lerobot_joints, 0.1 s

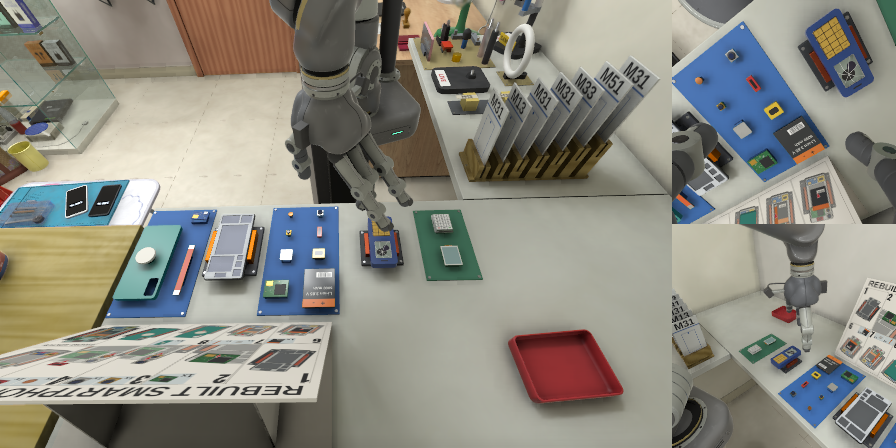R joints 55 -3 27 116 -21 79 -84, 420 -176 205, 1 0 -100, 83 56 1, 105, tips 0 -67 176, 30 125 157, 0 62 178, -30 125 157. Torso joints 735. Base. Camera 777 -278 586, -57 17 -80, 33 94 -4
{"j1.pos": 54.5, "j2.pos": -3.3, "j3.pos": 27.5, "j4.pos": 115.7, "j5.pos": -20.5, "j6.pos": 78.7, "j7.pos": -83.9, "grip.pos": 69, "thumb_x.pos": 0.0, "thumb_y.pos": -66.7, "thumb_z.pos": 176.1, "index_x.pos": 30.3, "index_y.pos": 124.8, "index_z.pos": 156.9, "middle_x.pos": 0.0, "middle_y.pos": 62.0, "middle_z.pos": 178.0, "ring_x.pos": -30.3, "ring_y.pos": 124.8, "ring_z.pos": 156.9, "t1.pos": 735.0, "forward.pos": 0.0, "left.pos": 0.0, "turn_left.pos": 0.0}

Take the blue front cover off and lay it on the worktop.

{"j1.pos": 53.1, "j2.pos": -6.1, "j3.pos": 29.3, "j4.pos": 119.4, "j5.pos": -18.1, "j6.pos": 77.4, "j7.pos": -64.4, "grip.pos": 68, "thumb_x.pos": 0.0, "thumb_y.pos": -65.8, "thumb_z.pos": 175.8, "index_x.pos": 30.3, "index_y.pos": 123.8, "index_z.pos": 156.9, "middle_x.pos": 0.0, "middle_y.pos": 61.0, "middle_z.pos": 178.0, "ring_x.pos": -30.3, "ring_y.pos": 123.8, "ring_z.pos": 156.9, "t1.pos": 735.0, "forward.pos": -0.1, "left.pos": 0.0, "turn_left.pos": 0.0}
